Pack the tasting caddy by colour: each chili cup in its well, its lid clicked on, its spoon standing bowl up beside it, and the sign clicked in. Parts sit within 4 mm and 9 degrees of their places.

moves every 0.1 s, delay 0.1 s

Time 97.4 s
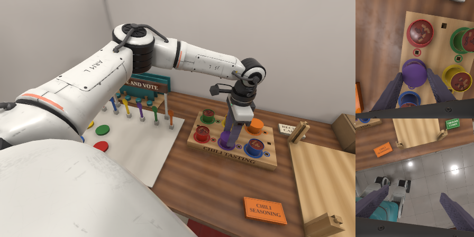C543 R585538228500600500574500433128e601495159 L549615346501600501505499600059e476530339 E543542

L499507500
L499502500499500501513
L499501500
hold
hold
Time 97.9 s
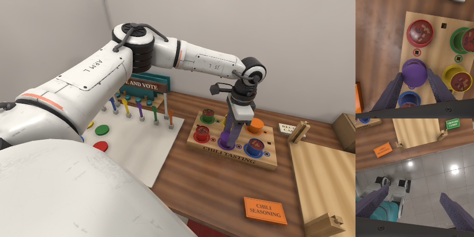C543 R585538228500600500574500433128e601495158 L549614346500600500505500600059e476530338 E543542

hold
hold
L500499500
hold
hold
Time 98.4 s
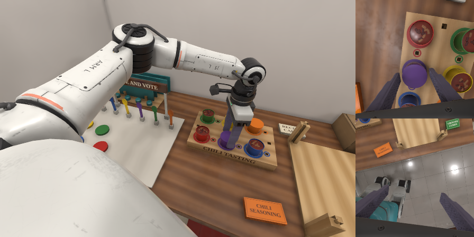C543 R585538228500600500574500433128e601495158 L549615346500600500505500600072e476530338 E543542

hold
L499490500
L495481500
L478478500
